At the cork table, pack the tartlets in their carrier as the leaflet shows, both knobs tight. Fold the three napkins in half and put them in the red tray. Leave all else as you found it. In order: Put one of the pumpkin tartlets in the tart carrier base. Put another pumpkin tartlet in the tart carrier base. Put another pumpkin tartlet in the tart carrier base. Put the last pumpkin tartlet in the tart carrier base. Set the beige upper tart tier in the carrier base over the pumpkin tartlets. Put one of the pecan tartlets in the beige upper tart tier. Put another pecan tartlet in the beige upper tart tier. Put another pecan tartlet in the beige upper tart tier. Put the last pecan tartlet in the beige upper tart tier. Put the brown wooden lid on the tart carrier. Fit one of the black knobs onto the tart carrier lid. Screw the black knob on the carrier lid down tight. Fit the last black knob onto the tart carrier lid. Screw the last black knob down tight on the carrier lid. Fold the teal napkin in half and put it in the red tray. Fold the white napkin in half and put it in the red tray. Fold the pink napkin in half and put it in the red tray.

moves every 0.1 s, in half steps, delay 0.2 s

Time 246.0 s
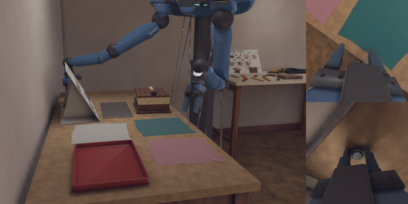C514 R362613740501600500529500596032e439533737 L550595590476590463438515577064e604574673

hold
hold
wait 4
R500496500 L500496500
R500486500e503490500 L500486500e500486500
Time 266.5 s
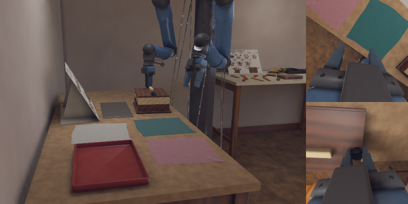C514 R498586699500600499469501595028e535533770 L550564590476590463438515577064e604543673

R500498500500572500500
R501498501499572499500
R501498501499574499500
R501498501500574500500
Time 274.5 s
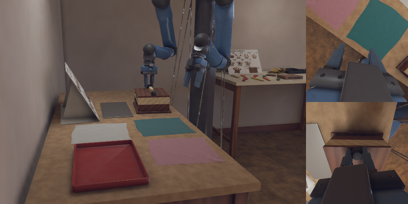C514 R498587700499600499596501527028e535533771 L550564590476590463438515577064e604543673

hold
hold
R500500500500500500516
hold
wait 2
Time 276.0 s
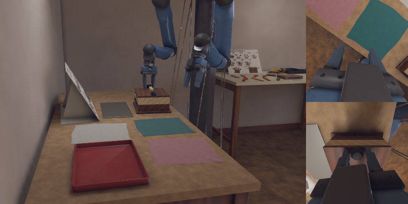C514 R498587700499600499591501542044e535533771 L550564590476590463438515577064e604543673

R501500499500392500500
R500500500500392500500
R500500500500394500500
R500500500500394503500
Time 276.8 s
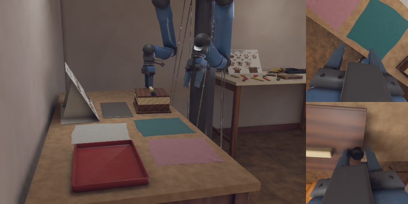C514 R498587699500600499452501588044e535533771 L550564590476590463438515577064e604543673

R500500500501392501500
R500500500500398500500
R500500500500434500500
hold
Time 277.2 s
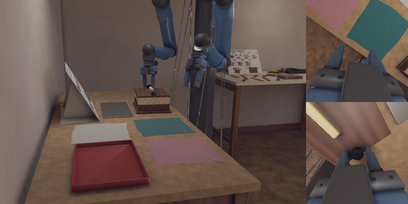C514 R498587700501600500403501525044e535533770 L550564590476590463438515577064e604543673

hold
R501498501500500500500
hold
R500500500
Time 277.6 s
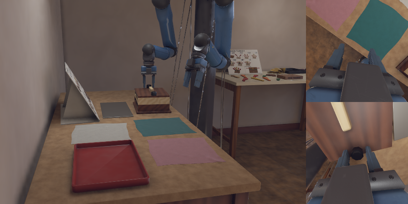C514 R498587700501600500400501496044e535534770 L550564590476590463438515577064e604543673

hold
hold
R500500500500500500493
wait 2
R500500500500500500493
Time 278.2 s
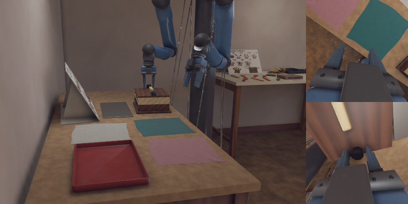C514 R498587700501600500400501496043e535534770 L550564590476590463438515577064e604543673

hold
R500498500500500500493
hold
hold
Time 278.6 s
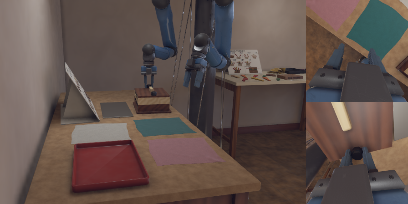C514 R498587700501600500400501496029e535534770 L550564590476590463438515577064e604543673

hold
R500498500500500500493
R500498500500500500504
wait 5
R500498500500516500500
R500498500500546500500
R500498500500570500500
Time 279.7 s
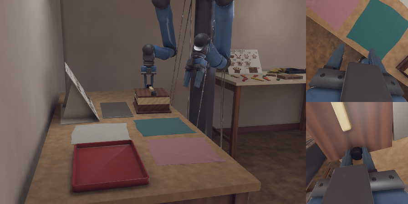C514 R498587700501600500400501497028e535534770 L550564590476590463438515577064e604543673

R500498500500578500500
R500498500500578500500
R500498500499578499500
R500498500499578499500
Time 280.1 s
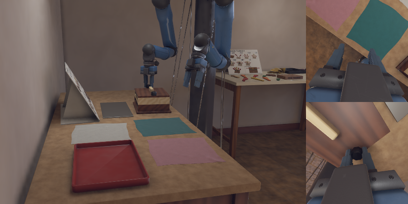C514 R498587700501600500412501547028e535533770 L550564590476590463438515577064e604543673

R500498500500578500500
R500498500500580500500
R500498500499580499500
R500498500499578499500
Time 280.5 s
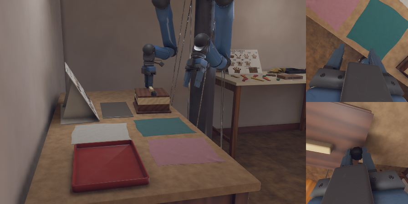C514 R498587700500600499453501588028e535533770 L550564590476590463438515577064e604543673

R500498500499578499500
R501498499499578499500
R501498499500580500500
R501498499499580499500
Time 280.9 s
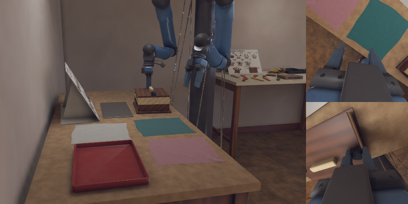C514 R498587700500600499511501599028e536533771 L550564590476590463438515577064e604543673

R500498500499578499500
R500498500500578500500
R500498500500578500500
R500498500500580500500
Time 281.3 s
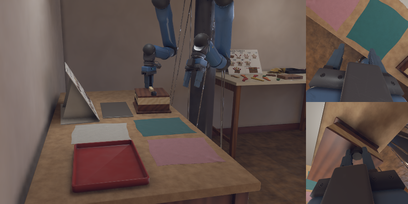C514 R498587699500600499565501576028e535533771 L550564590476590463438515577064e604543673

R500498500500578500500
R500498500500578500500
R500498500500564500500
R500498500500534500500
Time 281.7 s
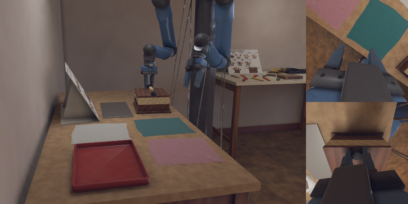C514 R498587699499600499596501526028e535533771 L550564590476590463438515577064e604543673

hold
hold
R500500500500500500516
hold
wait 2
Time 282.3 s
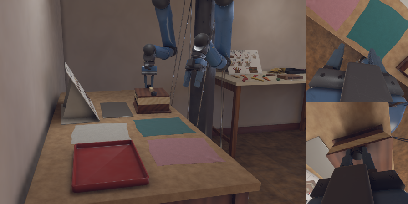C514 R498587699499600500600501504028e534533771 L550564590476590463438515577064e604543673

hold
hold
hold
R500500500500480500500
R500498500500436500500
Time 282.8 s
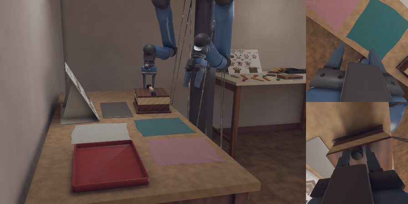C514 R498587699499600500600501504044e534533771 L550564590476590463438515577064e604543673

R500498500500404500500
R500500500500396500500
R500500500499394501500
R501500501499392501500
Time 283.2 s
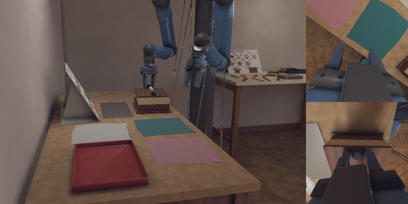C514 R498587699499600499590501544044e535533771 L550564590476590463438515577064e604543673

R501500501500392500500
R500500500501392501500
R500500500501392501500
R500500500500392500500
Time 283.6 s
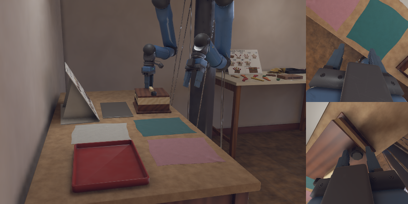C514 R498587700500600498530502596044e536533771 L550564590476590463438515577064e604543673

R501498499500394500500
R501498499500394500500
R500500500500392500500
R499500501499392501500
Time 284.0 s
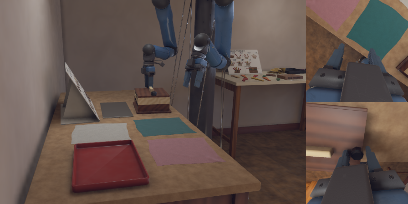C514 R498587699501600499451502587044e536533771 L550564590476590463438515577064e604543673

R499500501499392501500
R500500500500400500500
R500500500501438501500
hold
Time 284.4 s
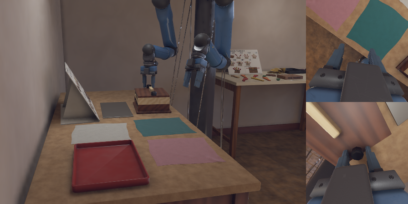C514 R498587700501600499403502524044e536533770 L550564590476590463438515577064e604543673

R500498500500496500500
hold
R500500500
hold
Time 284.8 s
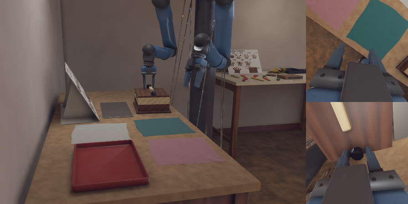C514 R498587699501600500400501496044e535533770 L550564590476590463438515577064e604543673

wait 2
R500500500500502500493
hold
R500498500500500500500
hold
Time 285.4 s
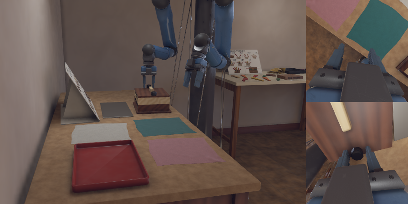C514 R498587699501600500400501496044e535533770 L550564590476590463438515577064e604543673

R500500500500500500493
hold
R500500500500500500493
hold
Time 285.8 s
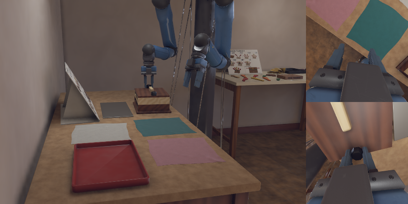C514 R498587699501600500400501496030e535533770 L550564590476590463438515577064e604543673

hold
hold
R500500500500500500493
R500500500500500500504
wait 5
R500500500500518500500
R500500500500548500500
R500500500500570500500
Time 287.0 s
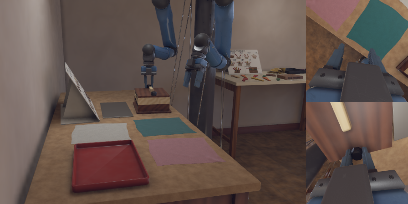C514 R498587699501600500400501496028e535533770 L550564590476590463438515577064e604543673

R500500500499578499500
R500500500499580499500
R500500500500578497500
R500500500500578497500
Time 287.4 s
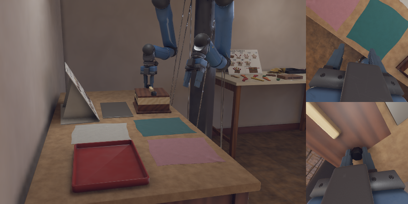C514 R498587699501600499409501542028e536533770 L550564590476590463438515577064e604543673

R500500500499580499500
R500500500499578499500
R500500500499578499500
R500498500499580499500
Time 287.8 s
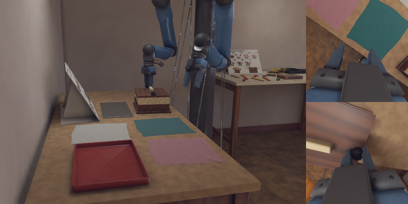C514 R498587699500600499449501586028e536533771 L550564590476590463438515577064e604543673

R500498500499580499500
R500498500499578499500
R500498500499578499500
R500498500499578499500
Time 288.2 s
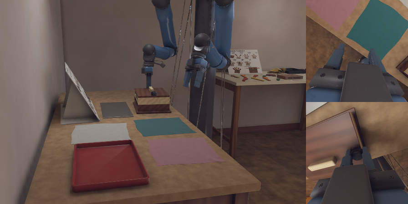C514 R498587700500600499506501600028e536533771 L550564590476590463438515577064e604543673

R500498500500578500500
R500498500500578500500
R500498500500580500500
R500498500500580500500
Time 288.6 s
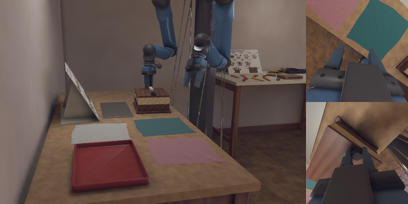C514 R498587700499600499555501584028e535533771 L550564590476590463438515577064e604543673

R500498500500580500500
R500498500500578500500
R500498500500560500500
R500498500500528500500
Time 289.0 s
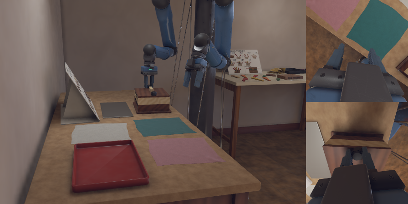C514 R498587700499600500595501531028e535533771 L550564590476590463438515577064e604543673

hold
hold
R500500500500500500516
hold
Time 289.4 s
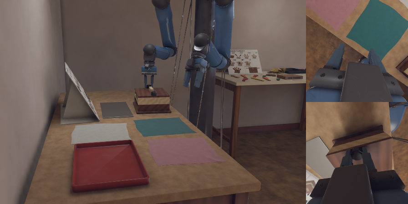C514 R498587700499600500600501504028e534533771 L550564590476590463438515577064e604543673

hold
hold
hold
hold
hold
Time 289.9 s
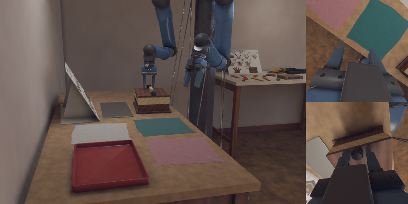C514 R498587700499600500600501504044e534533771 L550564590476590463438515577064e604543673

R500500500500476500500
R500500500500432500500
R500498500500402500500
R500498500500394500500
R500500500499394501500
